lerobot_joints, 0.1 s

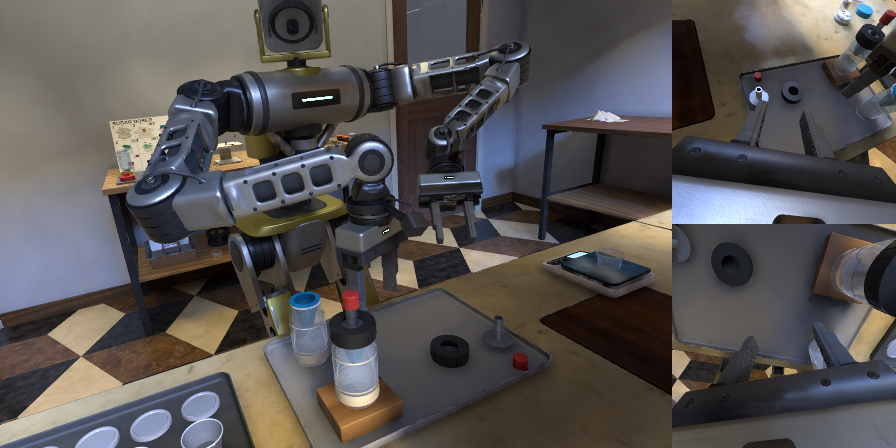R joints 62 33 -67 99 -112 100 44, 441 -129 117, -1 0 -100, 28 -96 0, 71. L joints 101 43 -127 130 15 -42 -90, 433 60 159, 61 -49 -63, -62 -78 0, 43. Torso joints 391. Base. Camera 890 -473 429, -80 51 -33, 56 83 -8
{"right_j1.pos": 62.3, "right_j2.pos": 32.5, "right_j3.pos": -66.9, "right_j4.pos": 99.5, "right_j5.pos": -111.5, "right_j6.pos": 100.5, "right_j7.pos": 44.1, "right_grip.pos": 65, "left_j1.pos": 101.3, "left_j2.pos": 42.8, "left_j3.pos": -127.2, "left_j4.pos": 130.0, "left_j5.pos": 15.1, "left_j6.pos": -42.1, "left_j7.pos": -90.2, "left_grip.pos": 39, "t1.pos": 391.5, "forward.pos": 0.0, "left.pos": 0.0, "turn_left.pos": 0.0}

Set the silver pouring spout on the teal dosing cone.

{"right_j1.pos": 64.0, "right_j2.pos": 23.6, "right_j3.pos": -68.8, "right_j4.pos": 87.8, "right_j5.pos": -114.6, "right_j6.pos": 98.1, "right_j7.pos": 43.7, "right_grip.pos": 65, "left_j1.pos": 101.3, "left_j2.pos": 42.8, "left_j3.pos": -127.2, "left_j4.pos": 130.0, "left_j5.pos": 15.1, "left_j6.pos": -42.1, "left_j7.pos": -90.2, "left_grip.pos": 39, "t1.pos": 391.4, "forward.pos": -0.2, "left.pos": 0.0, "turn_left.pos": 0.0}
